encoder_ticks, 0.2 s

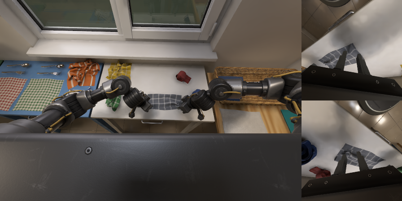R joints 59 43 -103 116 -41 -42 99, 410 -182 852, 28 26 -92, -69 72 0, 31. L joints 38 16 -67 103 -75 -56 101, 416 19 853, 26 -28 -92, 73 69 0, 31. Torso joints 864. Base. Head 0 64. Camera 112 0 1539, 44 0 -90, 0 -100 0
2724,2532,874,3371,1587,1573,3170,31,2482,2229,1286,3217,1199,1408,3198,31,864,0,0,2048,2049,2779

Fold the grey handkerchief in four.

2755,2553,878,3411,1544,1582,3210,31,2545,2242,1239,3262,1146,1448,3314,31,865,0,0,2048,2049,2778
